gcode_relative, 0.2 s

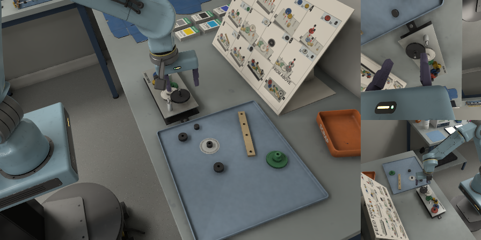R 524 -113 113, 1 0 -100, -97 22 -1, 63. Base. Camera 396 -674 589, 16 67 -73, 92 -36 -12

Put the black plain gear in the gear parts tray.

G91 G1 X-3.2 Y17.0 Z-10.6 A0.2 B0.0 C1.1 S62.7
